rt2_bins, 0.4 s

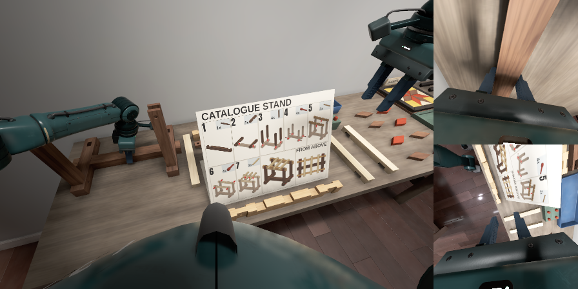R 441 -349 1126, 0 1 -100, 98 18 0, 35. L 530 326 822, -6 25 -97, -97 -25 0, 40. Base. Head 0 48. Camera 109 0 1349, 67 0 -74, 0 -100 0

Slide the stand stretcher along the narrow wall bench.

0 128 128 128 128 128 128 175 104 127 128 128 128 93 186 128 128 128 128 128
